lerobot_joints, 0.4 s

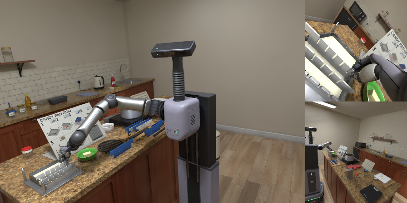R joints 115 49 38 80 -114 -75 118, 562 -421 71, 8 -14 -99, 16 -98 15, 0, tips 11 35 103, 19 44 105, 5 44 104, -9 36 47. Torso joints 828. Base. Camera 938 691 657, -68 -69 -26, -70 71 -8
{"j1.pos": 115.3, "j2.pos": 48.8, "j3.pos": 38.0, "j4.pos": 80.1, "j5.pos": -113.6, "j6.pos": -74.6, "j7.pos": 118.0, "grip.pos": 0, "thumb_x.pos": 11.4, "thumb_y.pos": 34.7, "thumb_z.pos": 103.5, "index_x.pos": 18.9, "index_y.pos": 44.2, "index_z.pos": 105.3, "middle_x.pos": 4.6, "middle_y.pos": 44.2, "middle_z.pos": 104.3, "ring_x.pos": -9.1, "ring_y.pos": 36.0, "ring_z.pos": 46.6, "t1.pos": 827.6, "forward.pos": 0.0, "left.pos": 0.0, "turn_left.pos": 0.0}

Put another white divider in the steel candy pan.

{"j1.pos": 114.8, "j2.pos": 48.7, "j3.pos": 37.8, "j4.pos": 79.9, "j5.pos": -113.7, "j6.pos": -74.1, "j7.pos": 118.4, "grip.pos": 0, "thumb_x.pos": 13.6, "thumb_y.pos": 62.8, "thumb_z.pos": 88.3, "index_x.pos": 16.2, "index_y.pos": 29.3, "index_z.pos": 98.2, "middle_x.pos": 4.0, "middle_y.pos": 29.3, "middle_z.pos": 95.4, "ring_x.pos": -8.6, "ring_y.pos": 35.5, "ring_z.pos": 46.9, "t1.pos": 827.6, "forward.pos": -0.2, "left.pos": 0.0, "turn_left.pos": 0.0}
